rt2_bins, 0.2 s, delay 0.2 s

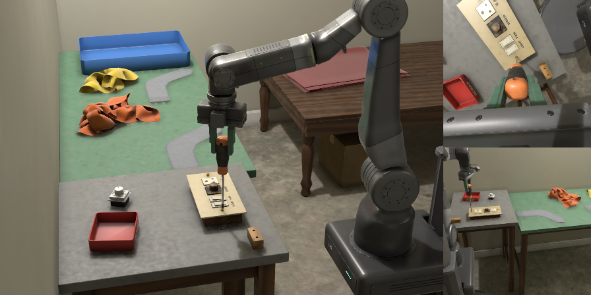R 452 -127 217, 0 0 -100, -89 46 0, 31. Base. Camera 758 1290 960, -19 -87 -45, -98 22 -1

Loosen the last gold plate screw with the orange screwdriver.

0 128 128 127 128 128 212 205 128 128 128
